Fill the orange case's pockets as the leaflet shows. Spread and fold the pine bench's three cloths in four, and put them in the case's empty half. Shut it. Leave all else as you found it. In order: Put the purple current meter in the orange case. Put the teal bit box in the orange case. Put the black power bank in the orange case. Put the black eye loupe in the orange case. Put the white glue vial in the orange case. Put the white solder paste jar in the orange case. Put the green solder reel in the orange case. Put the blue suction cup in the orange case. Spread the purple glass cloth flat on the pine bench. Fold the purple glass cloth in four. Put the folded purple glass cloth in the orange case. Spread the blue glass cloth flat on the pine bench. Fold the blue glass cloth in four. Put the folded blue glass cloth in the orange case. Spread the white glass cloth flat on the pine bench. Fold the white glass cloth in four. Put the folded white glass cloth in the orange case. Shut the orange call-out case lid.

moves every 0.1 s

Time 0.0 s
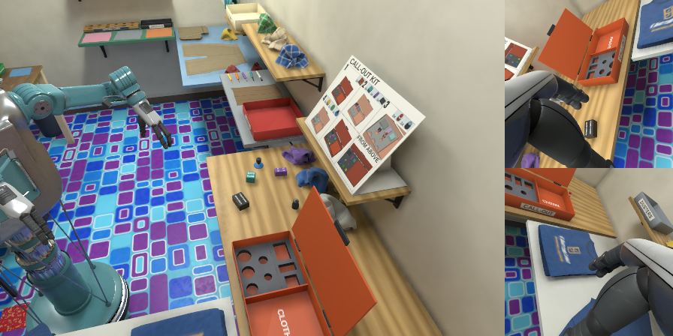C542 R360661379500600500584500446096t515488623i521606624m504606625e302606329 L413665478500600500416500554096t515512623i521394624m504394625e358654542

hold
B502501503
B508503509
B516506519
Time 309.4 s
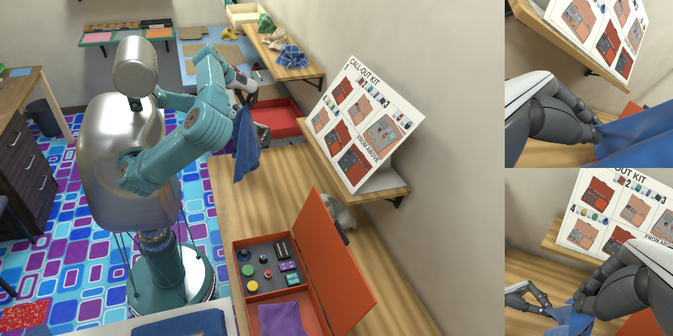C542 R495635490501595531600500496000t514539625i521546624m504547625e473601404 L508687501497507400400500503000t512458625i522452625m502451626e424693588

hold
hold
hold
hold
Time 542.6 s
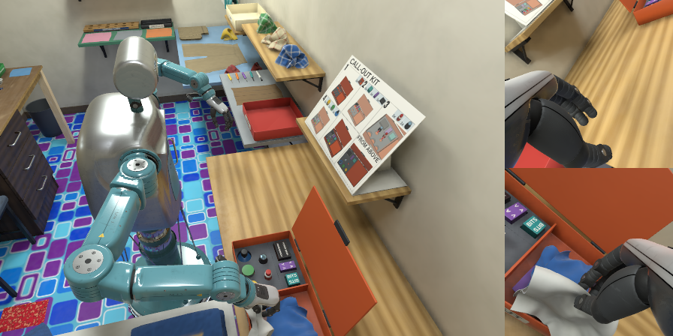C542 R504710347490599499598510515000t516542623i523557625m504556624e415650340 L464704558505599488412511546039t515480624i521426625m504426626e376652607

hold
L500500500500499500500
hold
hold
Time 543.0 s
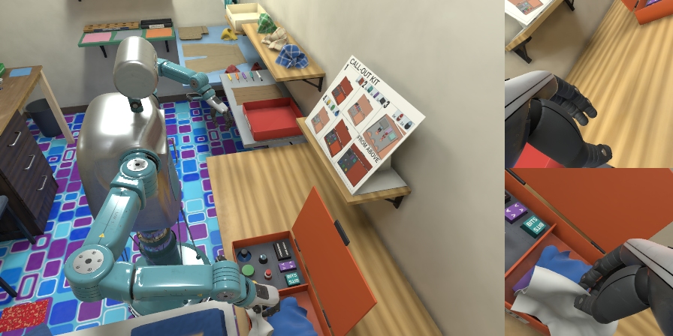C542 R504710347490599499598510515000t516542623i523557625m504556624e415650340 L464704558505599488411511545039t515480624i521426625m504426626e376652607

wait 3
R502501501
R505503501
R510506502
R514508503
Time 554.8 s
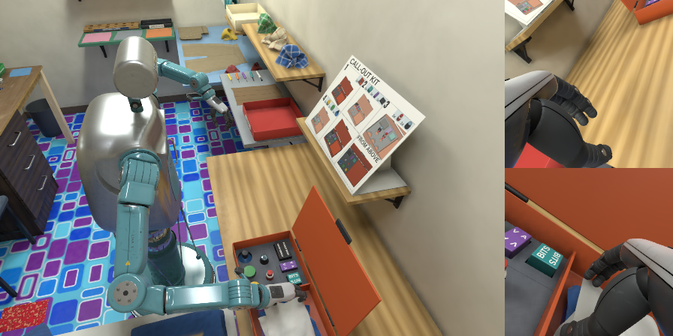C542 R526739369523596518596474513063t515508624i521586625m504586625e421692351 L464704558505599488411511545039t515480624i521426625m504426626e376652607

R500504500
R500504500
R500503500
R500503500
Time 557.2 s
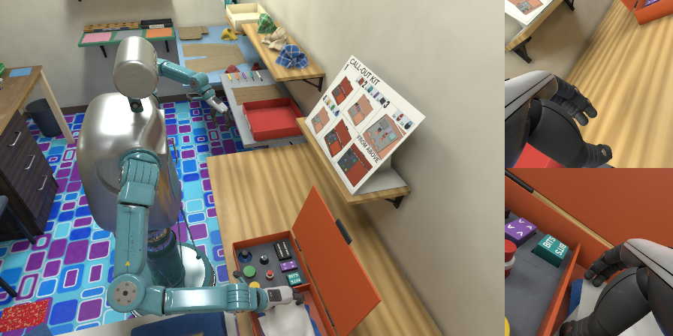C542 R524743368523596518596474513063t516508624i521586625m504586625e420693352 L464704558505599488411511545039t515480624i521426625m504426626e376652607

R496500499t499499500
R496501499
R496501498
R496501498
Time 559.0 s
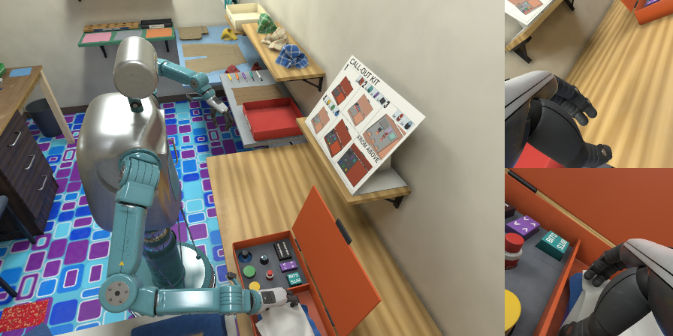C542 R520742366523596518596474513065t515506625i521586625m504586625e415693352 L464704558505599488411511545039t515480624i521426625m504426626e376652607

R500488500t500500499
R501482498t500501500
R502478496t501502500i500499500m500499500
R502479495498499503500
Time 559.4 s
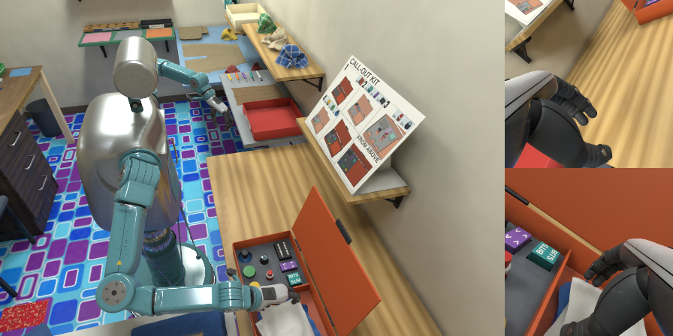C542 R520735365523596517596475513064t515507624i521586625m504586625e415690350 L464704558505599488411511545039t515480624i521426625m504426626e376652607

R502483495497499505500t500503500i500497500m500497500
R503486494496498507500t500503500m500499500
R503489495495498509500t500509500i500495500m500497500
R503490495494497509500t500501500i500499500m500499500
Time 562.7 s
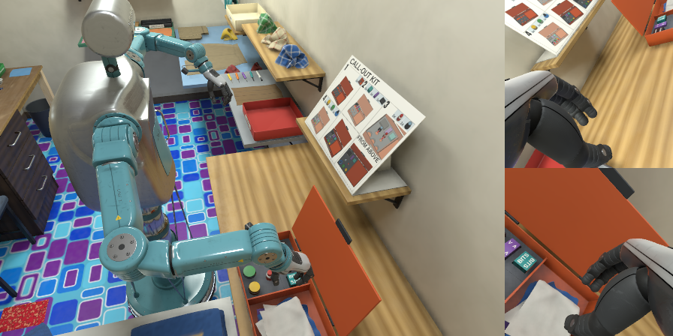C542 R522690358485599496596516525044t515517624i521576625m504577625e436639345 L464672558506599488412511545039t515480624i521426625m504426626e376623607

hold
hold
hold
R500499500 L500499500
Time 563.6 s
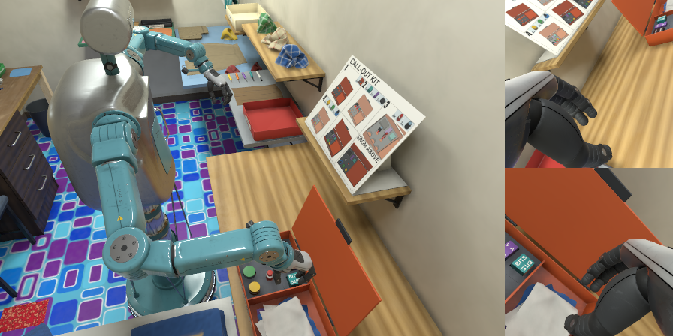C542 R524689359486599496596514525044t515517624i521576625m504577625e437642346 L464672558506599488411511545039t515480624i521426625m504426626e376622607

R522488514502501494500e515523515
R526484519502500493500e521526521
R530479525502500493500e527524526
R531474530501500493500e532520530
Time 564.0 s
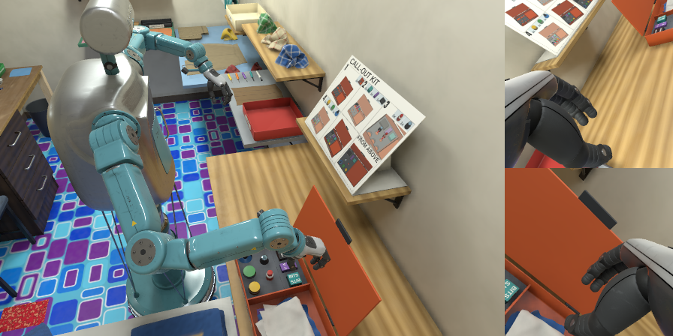C542 R535682366496600499597505525044t515517624i521576625m504577625e445652354 L464672557506599488411511545039t515480624i521426625m504426626e376622607

R530471532501500493500e534515532
R527469531502500494500e532509532
R523471528502499495500e528504528
R517476523501499496500e522500522
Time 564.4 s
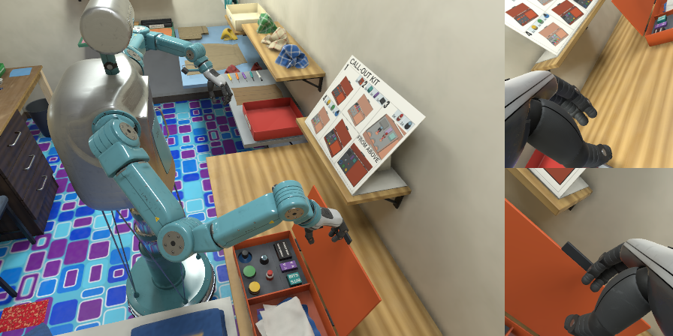C542 R547670379504600502597496525044t515517624i521576625m504577625e459656367 L464672558506599488411511545039t515480624i521426625m504426626e376622607

R510484516500500497500e514500515
R505491507500500498500
hold
hold
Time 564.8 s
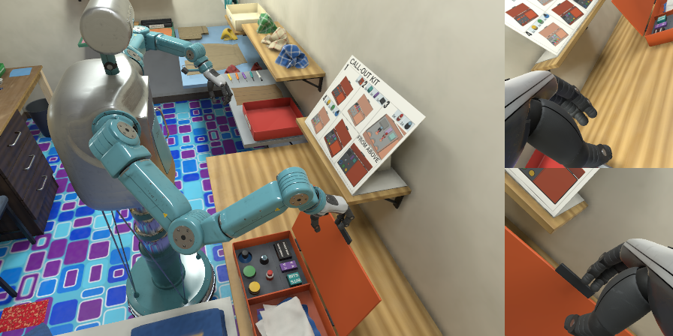C542 R550665383507600502596493526044t515517624i521576625m504577625e463655371 L464672558506599488411511545039t515480624i521426625m504426626e376622607

R503501501t500501500
R506501502t500503500i500499500
R512502504t500508499i500496500m500498500
R518502505t500503500i500497500m500496500
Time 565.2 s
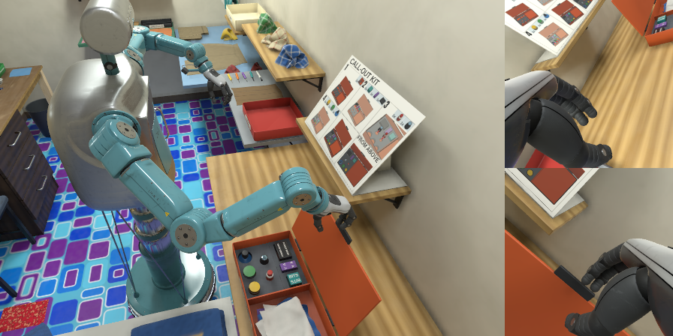C542 R552666384507600502596493526040t515520624i521575625m504576625e464655373 L464672558506599488411511545039t515480624i521426625m504426626e376622607

R521503507500500501500t500504500m500498500
R521504507t500499501i500500501
R521506507t500500501m500499500
R518509505t500507499i500495500m500497500
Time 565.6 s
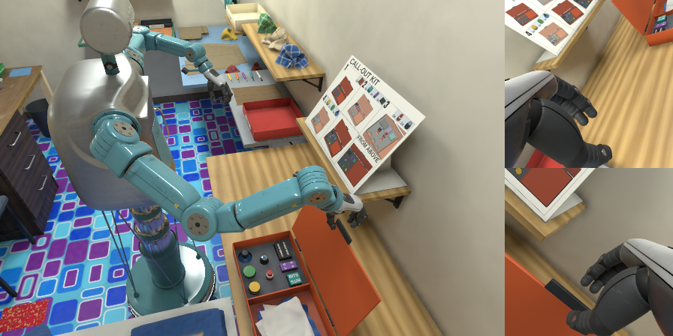C542 R561668387505600502596494526037t515522624i521573626m504574625e471650378 L464672558506599488411511545039t515480624i521426625m504426626e376622607

R511514503t500504500i500495500m500496500
R503519501t500505500i500494500m500496500
R498520499i500495500m500496500
R497517499500500500500t500503500i500494500m500496500
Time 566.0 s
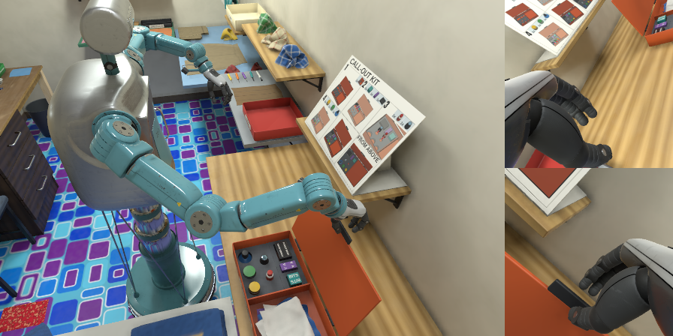C542 R563675388506600502596494526025t515528624i521567626m504569625e471652380 L464672558506599488411511545039t515480624i521426625m504426626e376622607

R497513499t500504500i500495500m500496500
R498508500m500496500
Rm500496500
Rt500502499i500497499m500499500
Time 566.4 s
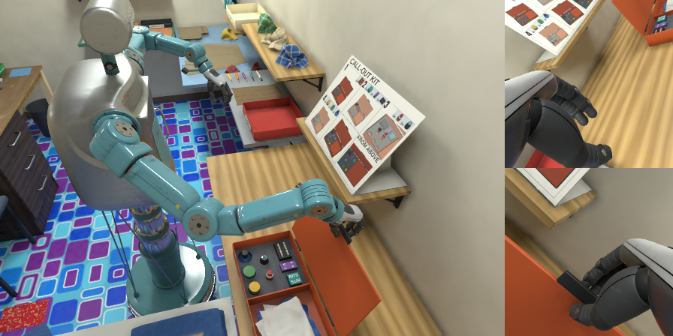C542 R562678387505600502596494526017t515531624i521562626m504564625e470654380 L464672558506599488411511545039t515480624i521426625m504426626e376622607

Rt500506498i500495498m500499499
Rt499500500i500499500m500501500
Rt500502500i500499500m500499500
R499500499t500505499i500497499m500498500
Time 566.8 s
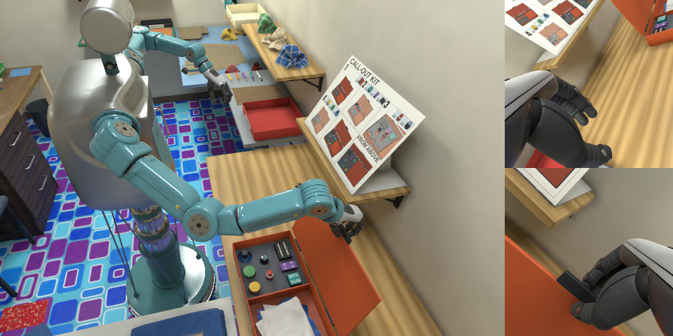C542 R562678387505600502596494526012t515534624i521559625m504563625e470654380 L464672558506599488411511545039t515480624i521426625m504426626e376622607

R496499498499500499500t501508497i500495498m500497499
R494499498t500497501i500503501m500499501
R494498498500500499500t499494502i500505502m500500501
R495498498501500498500t499492503i500505502
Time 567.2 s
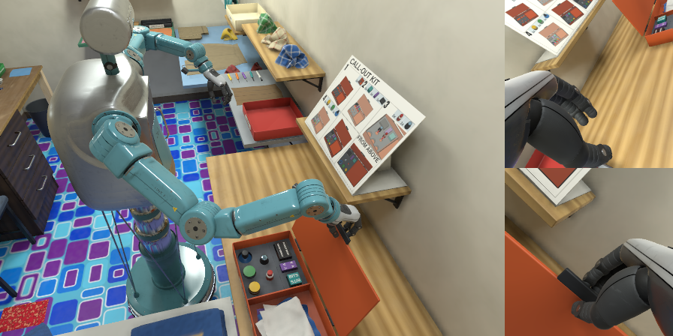C542 R560678386507600501596493526013t515533624i521562626m504562625e468656378 L464672558506599488411511545039t515480624i521426625m504426626e376622607

R494499499t500497501i500502500
R494499499
R494499498500500499500
R494499498i500499500
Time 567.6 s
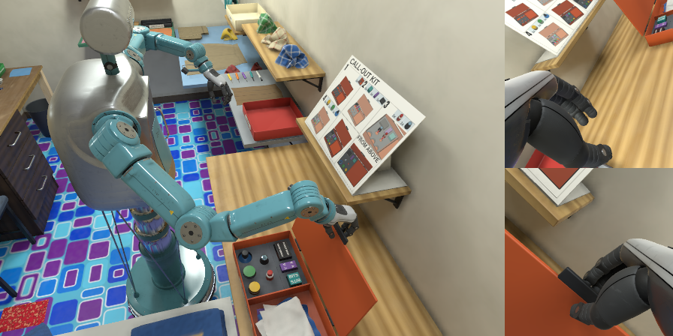C542 R558677386509600502596491526016t515532625i521563625m504562625e465657376 L464672558506599488411511545039t515480624i521426625m504426626e376622607

R494499498501500498500
R494499499
R494499498
R494499498500500499500
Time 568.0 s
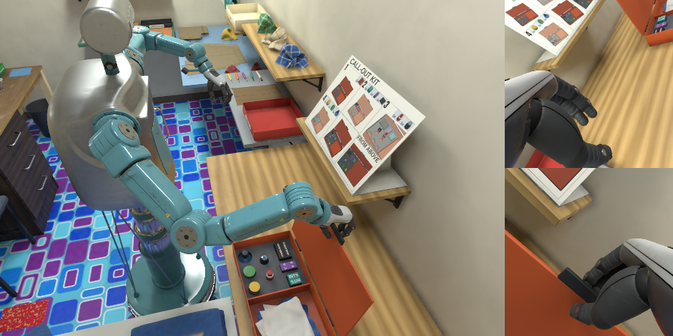C542 R556677385511599502596489526015t515532625i521562626m504562625e462659374 L464672558506599488411511545039t515480624i521426625m504426626e376622607

R494499498
R494499499501500498500
R494499498
R494500498
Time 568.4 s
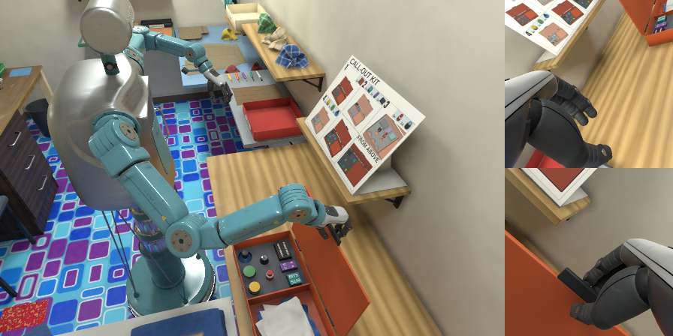C542 R553676385513599503596487525015t515532625i521562626m504562625e460661372 L464672558506599488411511545039t515480624i521426625m504426626e376622607

R495500499500500499500
hold
hold
hold
R499500500
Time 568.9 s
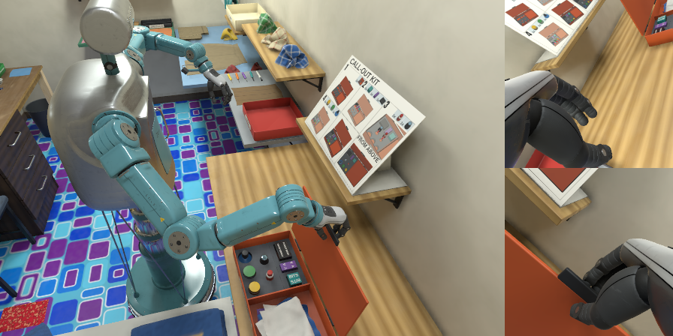C542 R552676384514599503596486525015t515532625i521562626m504562625e458662372 L464672558506599488411511545039t515480624i521426625m504426626e376622607

R497500499501500500500
R493499498501500499500
R489499497501500498500
R484499496501500497500
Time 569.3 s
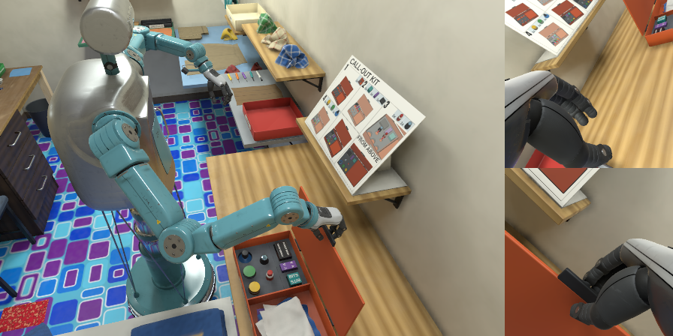C542 R549676384516599504595484525015t515532625i521562626m504562625e455663370 L464672558506599488411511545039t515480624i521426625m504426626e376622607

R481500495501500496500
R478501494501500495500
R477503494502500495500
R476504494502500495500
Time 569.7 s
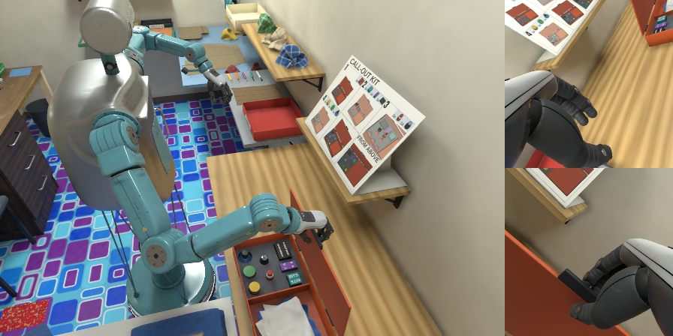C542 R540677381523597506594476525015t515532625i521562626m504562625e445668366 L464672558506599487412511545039t515480624i521426625m504426626e376622607

R476505494501500495500
R476505494501500495500
R477506493502500495500
R477508493502500495500
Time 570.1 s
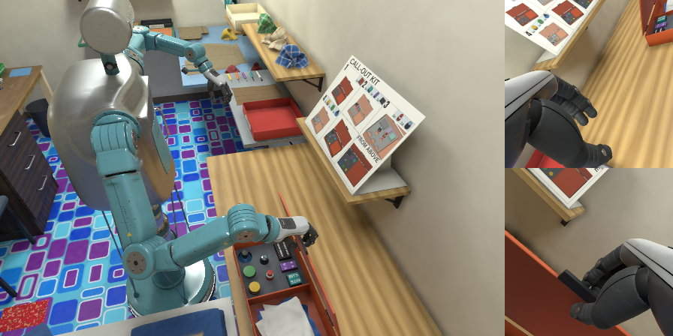C542 R530679379531595508592468524015t515532625i521562626m504562625e432673365 L464672558506599487411511545039t515480624i521426625m504426626e376622607

R478509494501499495500
R478510494501500495500
R478510494501500495500
R478512494502500495500e472512511
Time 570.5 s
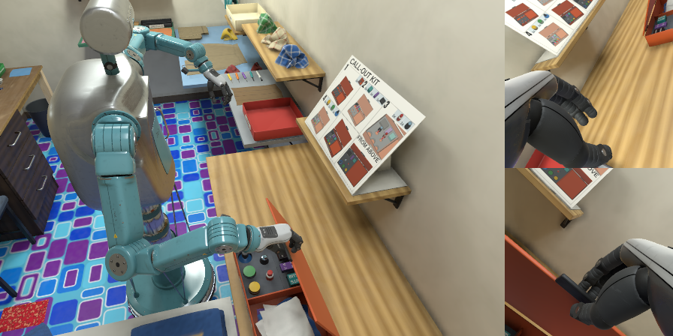C542 R521683376538592510589461524015t515532625i521562626m504562625e420678367 L464672558506599488411511545039t515480624i521426625m504426626e376622607

R479513494502500495500e473512512
R480514495501500495500e473510512
R481515495501500495500
R482515495501500495500
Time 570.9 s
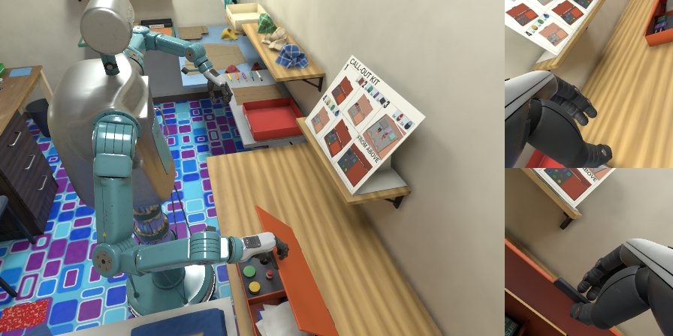C542 R513689374545589512586454523015t515531625i521562626m504562625e408683372 L464672558506599488411511545039t515480624i521426625m504426626e376622607

R482517495501500496500
R483517495502500496500
R484518495502500495500i500501500m500501500
R484519495501500495500
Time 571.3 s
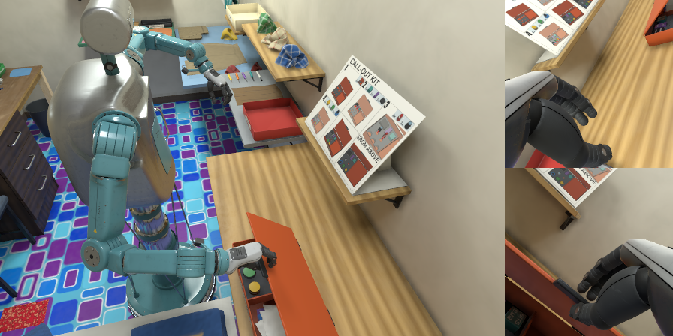C542 R506696372551585514582447522016t515531625i521562626m504563625e398685377 L464672558506599488411511545039t515480624i521426625m504426626e376622607

R485519496501500496500t500499500
R486520496501500496500i500501500
R487521497501500495500t500498499i500501500m500501500
R488521497501500495500i500501500
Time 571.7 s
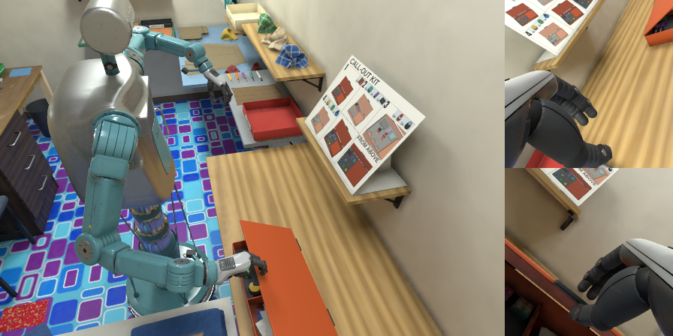C542 R501704371556581515578442521019t515529624i521563626m504563625e391686383 L464672558506599488411511545039t515480624i521426625m504426626e376622607

R488521497501500496500t500499499i500501500m500502500
R490521497502500496500t500499500i500501500m500501500e493502511
R491520498502500496500t500499500i500501500m500501500e493500506
R492518498501500496500i500501500e494498501
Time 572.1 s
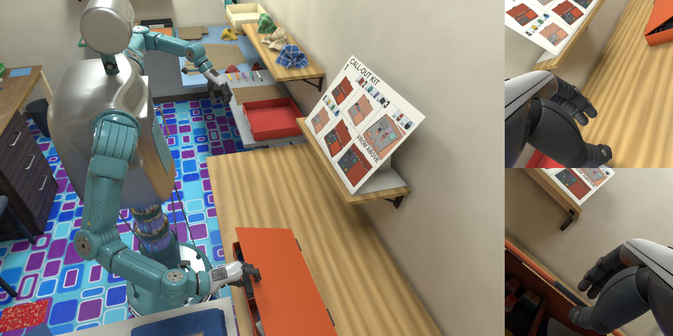C542 R497712370561577517575436519022t515528624i521564626m504565625e388687387 L464672558506599488411511545039t515480624i521426625m504426626e376622607

R493517499501500497500i500501500m500501500e495498500
R495515499501500497500e499500502
R496513499i500501500e502503506
R497510499500500498500e503504507
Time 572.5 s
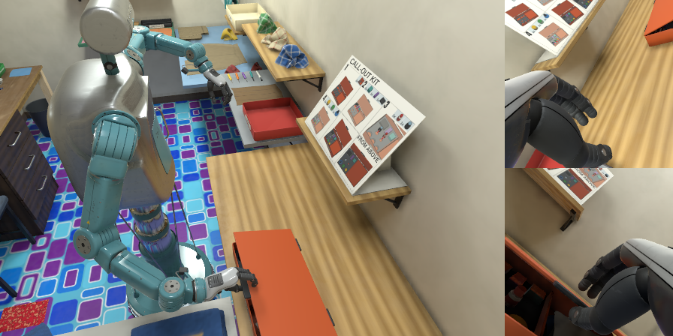C542 R495718369564575517572433519023t515527624i521565626m504566626e387687388 L464672558506599488411511545039t515480624i521426625m504426626e376622607

R498507499
R499505500500500499500
hold
R500501500t500500501
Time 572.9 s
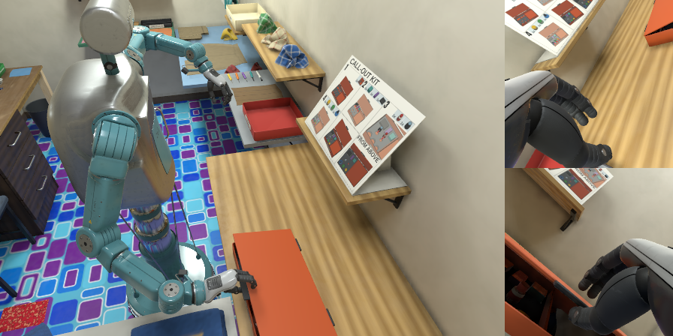C542 R494720369565574517571432519024t515527625i521566626m504566626e388688390 L464672558506599488411511545039t515480624i521426625m504426626e376622607

Rt500501501
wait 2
R500500500
R500501500t501502499
R500504499501500499500
R499506499m500501500
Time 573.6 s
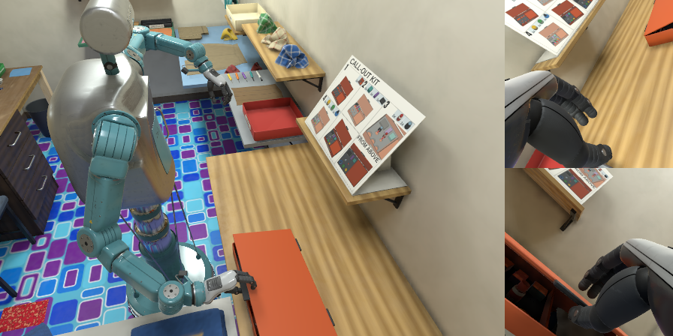C542 R494721369566573518571432518023t516528624i521566626m504566626e388688390 L464672558506599488411511545039t515480624i521426625m504426626e376622607

R499506500500500499500
R499505500500500498500i500501500
R499506500
R499506500t500500499
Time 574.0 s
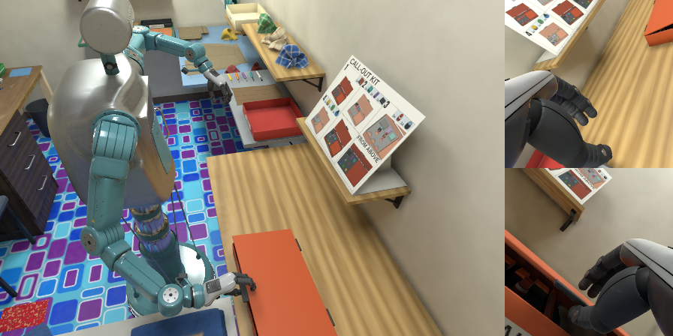C542 R494723369567572518569430518023t516528624i521567626m504567626e390689392 L464672558506599488411511545039t515480624i521426625m504426626e376622607

R499506500500500499500
R499506499
R499506499501500499500t499499500
R499506500
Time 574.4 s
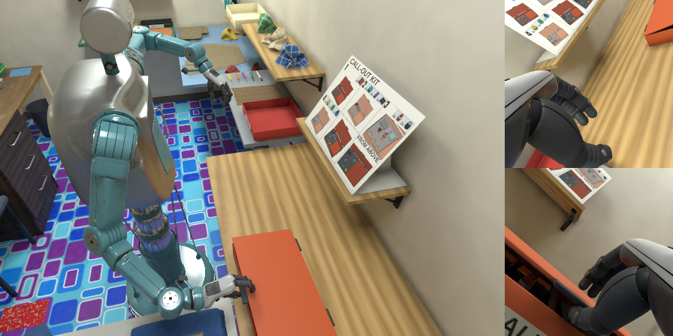C542 R494726369568571518568429518025t515527624i521567626m504567626e391690393 L464672558506599488411511545039t515480624i521426625m504426626e376622607

R499506500500500499500t499499501
R499506500
R499506500m500501500
R499505500
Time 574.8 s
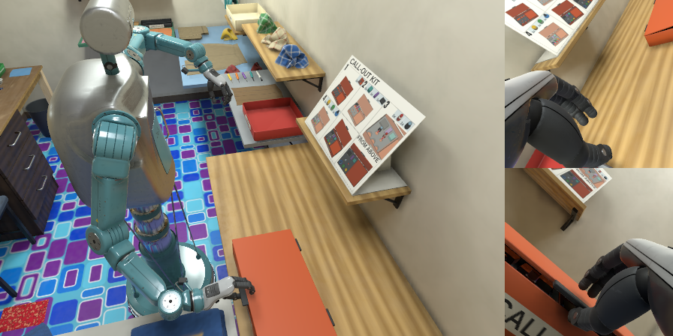C542 R493728369569570518568429518026t515525625i521567626m504567626e392690394 L464672558506599488411511545039t515480624i521426625m504426626e376622607

R500505500t500501500
R500504500
R500503500
R500503500
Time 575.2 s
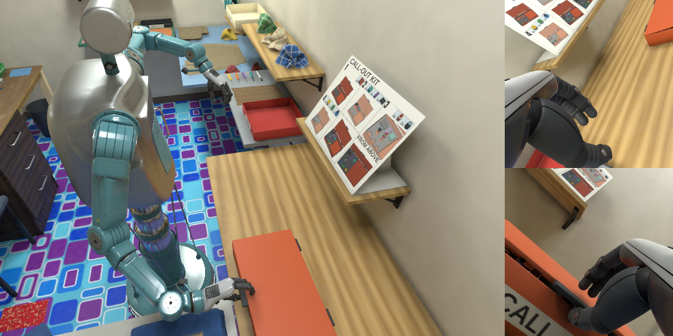C542 R493730369569570518568429518026t515526625i521567626m504567626e393691394 L464672558506599488411511545039t515480624i521426625m504426626e376622607

R500504500t501502500
R500504500
R500503500
R500503500t500501499
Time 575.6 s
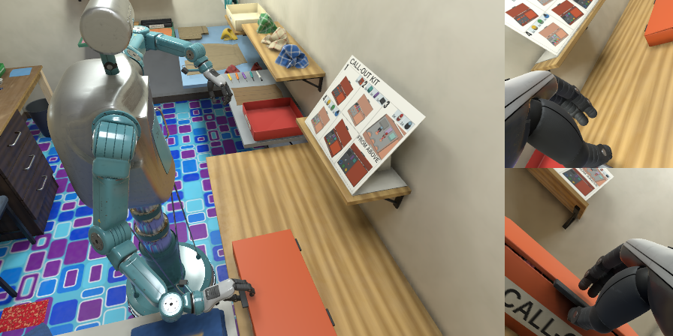C542 R493731369569570518568429518026t515526625i521567626m504567626e394691395 L464672558506599488411511545039t515480624i521426625m504426626e376622607

R500503500t500501499
R500503500
R500503500
R500503500t500499501
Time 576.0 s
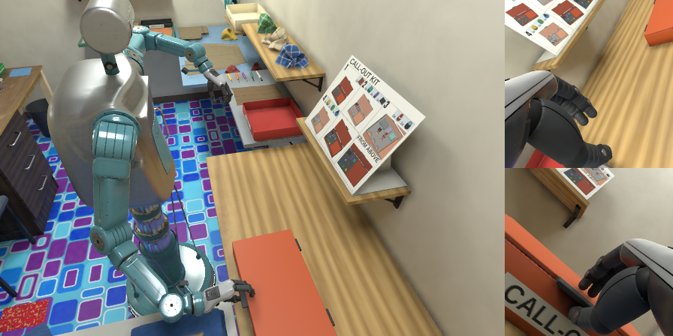C542 R493733369569570518568429518025t515527624i521567626m504567626e394691395 L464672558506599488411511545039t515480624i521426625m504426626e376622607

R500503500
R500503500
R500504500
R500504500
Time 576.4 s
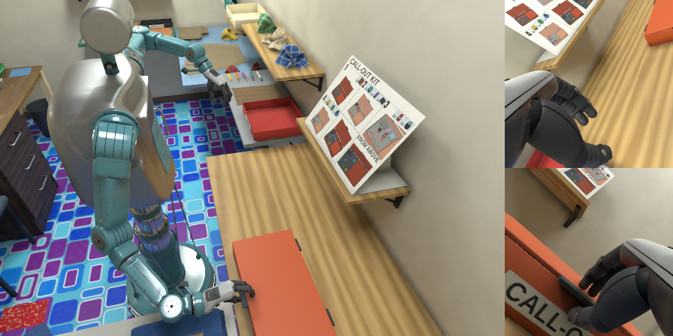C542 R493733369569570518567428518027t515526625i521567626m504569626e395691395 L464672558506599488411511545039t515480624i521426625m504426626e376622607

R500500500500500500500
Rm500498500
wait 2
Ri500500499
Rm500499499
hold
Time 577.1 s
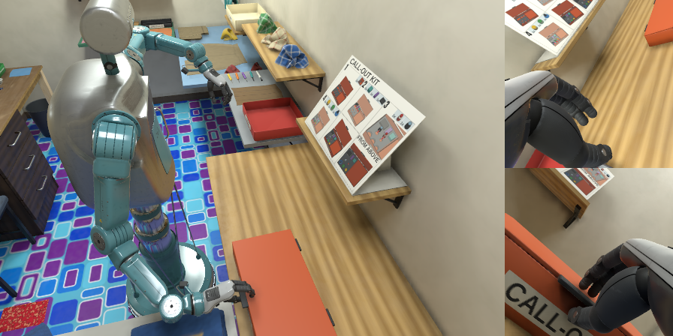C542 R493733369569570518567428518026t515526625i521567625m504568625e395691395 L464672558506599488411511545039t515480624i521426625m504426626e376622607

R500501500
R500502500i500500501
Rm500498500
R500503500
hold
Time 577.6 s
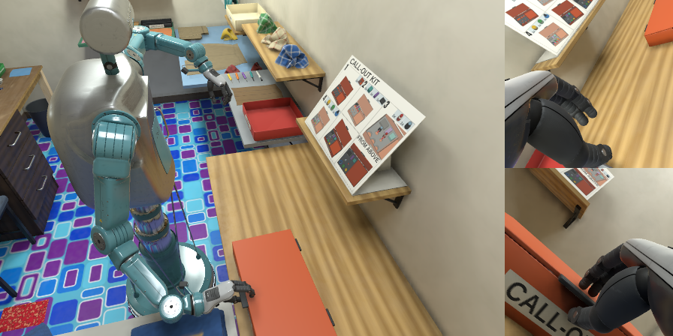C542 R493733369570569518567428518027t515526625i521568626m504569625e395691395 L464672558506599488411511545039t515480624i521426625m504426626e376622607

R500504500
Rm501497499
R500505500m501496499
R500506500i500499499
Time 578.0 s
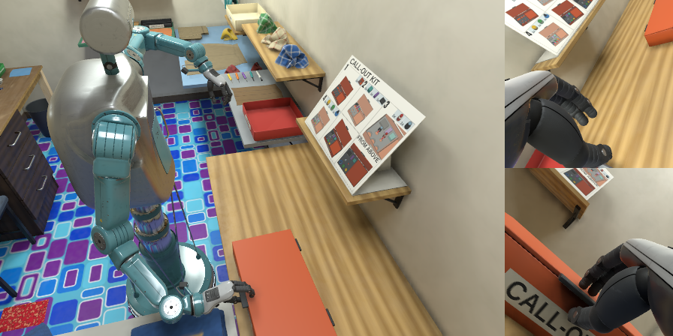C542 R493734369570569518567428518027t515526625i521568626m505569625e395691395 L464672558506599488411511545039t515480624i521426625m504426626e376622607

R500506500
R500507500m500495499
R501500500m500494499
Ri499498500
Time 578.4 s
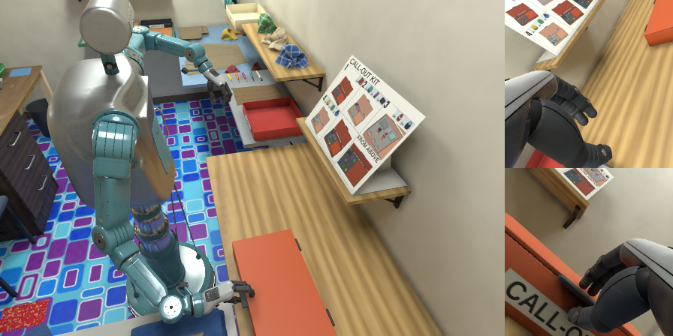C542 R493733369570569518567428518027t515526625i521568625m505568625e395691395 L464672558506599488411511545039t515480624i521426625m504426626e376622607

Rm499494499
hold
Ri501500500
hold
R499501500t500498499i500502500m500498499
R499500500
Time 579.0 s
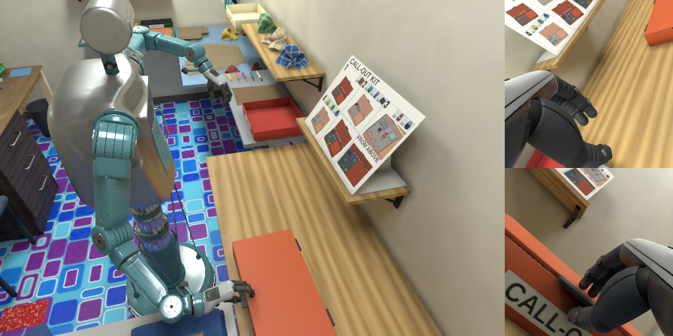C542 R493733369570570518567428518026t515526625i521567625m504567625e395691395 L464672558506599488411511545039t515480624i521426625m504426626e376622607

R497498499t500496499i500505500m500501499
R495497499t500497500m500502499
R492497498t500496500i500505500m500506500
R489498498m500506501
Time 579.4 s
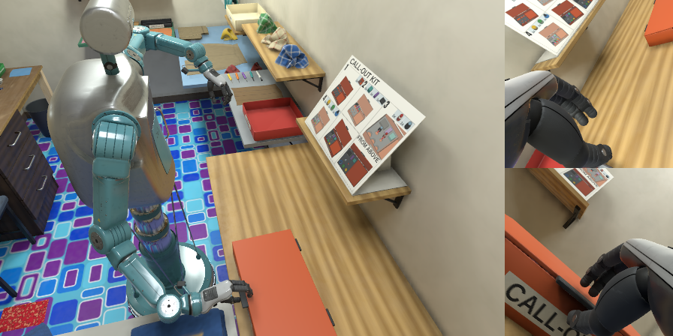C542 R491732368569570518568428518034t515522624i521572625m504569624e393691395 L464672558506599488411511545039t515480624i521426625m504426626e376622607

R486497497t500496500i500503500m500506501
R483494496
R482489495500500502500t500495500i500504500m500505500
R484483497499500504500
